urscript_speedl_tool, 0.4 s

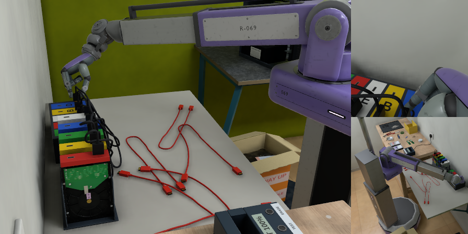R -305 489 1183, 14 84 -52, -96 0 -27, 2, tips 15 31 122, 16 63 122, 7 33 70, -8 28 65, -17 31 57. Base. Camera 604, 1 43 90, 100 -2 0

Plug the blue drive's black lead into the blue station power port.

speedl(in_tool([-0.002, 0.001, 0.005, 0.02, 0.19, -0.04]), a=5)
rq_move(255)
set_thumb([0.000, 0.000, 0.000])
set_index([0.000, 0.000, 0.000])
set_middle([0.000, 0.000, 0.000])
set_ring([0.000, 0.000, 0.000])
set_little([0.000, 0.000, 0.000])
set_base([0.000, 0.000, 0.000])
